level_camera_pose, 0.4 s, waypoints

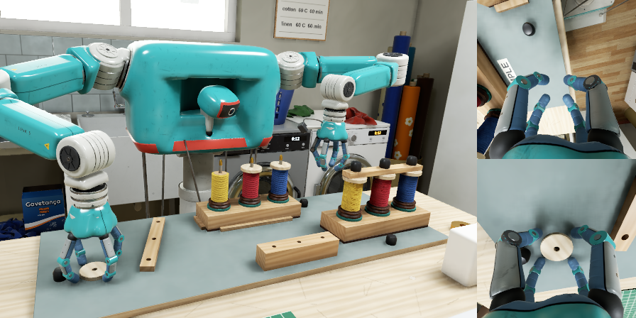R -241 396 610, 0 100 1, 80 0 -60, 60, tips 0 -37 123, 37 0 123, 0 37 123, -37 0 123. L 267 309 1030, 0 100 0, -83 0 56, 35, tips 0 24 123, 24 0 123, 0 -24 123, -24 0 123. Base. Camera 422, 1 28 96, 100 -5 0
R440599403500600501580500440060t500500500i500500500m500500500r500500500 L567577508500600500417500556035t500500500i500500500m500500500r500500500 B500500500

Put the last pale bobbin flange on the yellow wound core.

R440599403500600501580501440051t500505500i495500500m500495500r505500500 L567577507500600501417500556035
